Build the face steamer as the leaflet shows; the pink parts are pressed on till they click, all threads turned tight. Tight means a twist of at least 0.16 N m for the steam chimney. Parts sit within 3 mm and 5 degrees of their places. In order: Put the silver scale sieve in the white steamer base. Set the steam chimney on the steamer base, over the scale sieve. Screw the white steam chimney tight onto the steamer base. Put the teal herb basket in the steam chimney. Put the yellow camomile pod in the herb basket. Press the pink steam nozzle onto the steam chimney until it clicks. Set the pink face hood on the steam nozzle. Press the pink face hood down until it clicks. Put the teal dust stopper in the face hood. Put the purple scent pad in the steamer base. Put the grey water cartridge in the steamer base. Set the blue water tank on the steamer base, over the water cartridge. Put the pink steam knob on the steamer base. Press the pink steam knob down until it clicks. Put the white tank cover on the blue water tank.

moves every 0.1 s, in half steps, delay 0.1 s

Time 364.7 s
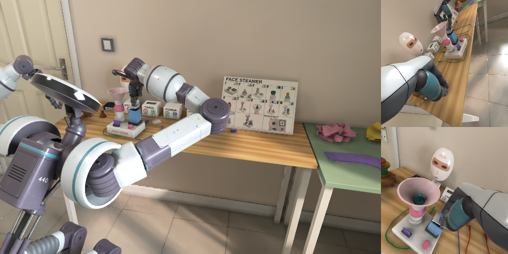C526 R428639595484598506514496599002t522542652i524573654m509555580e527616502 L328643588500600499411499455000t518451652i527436655m509445585e222650532

R502510499502510503500 Li500501500
R503510498502512503500
R502510499501510502500
R500510500
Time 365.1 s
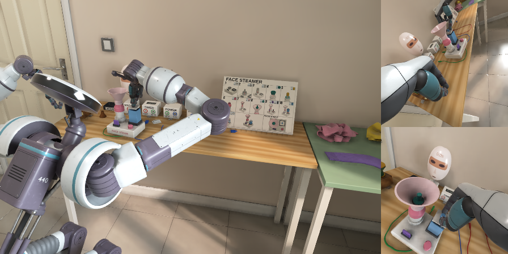C526 R429641595482598508520495598002t522542652i524573654m509555580e527617502 L328643588500600499411499455000t518451652i527435655m509445585e222650532

R500512500
R500512500
R500510500 L500500500
R500508500
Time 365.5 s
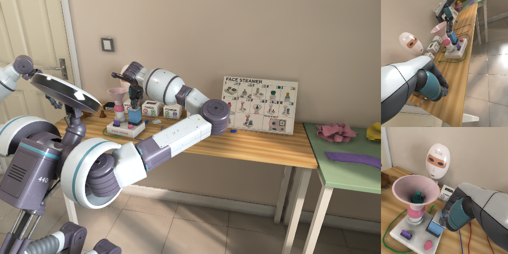C526 R429643595482598509522495597002t522542652i524573654m509555580e528617502 L328643588500600499411499455000t518451652i527435655m509445585e222650532

R500506500
hold
hold
Rt501506499i501494498m500501499
R500502500498502501500t500502499i500498499m500500499
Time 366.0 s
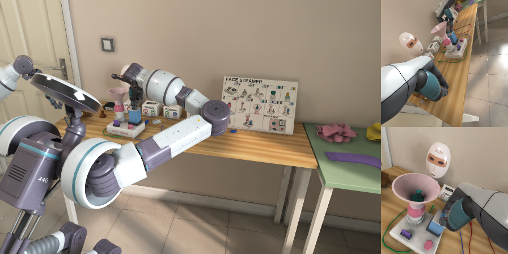C526 R429644595482598509522495597002t522541653i524573654m509555579e528618502 L328643588500600499411499455000t518451652i527435655m509445585e222650531

Rt500499500i500501500m500499500
R500500500500500500500m500499501
Rt500499500i500501500
R500498500t500499500i500501500
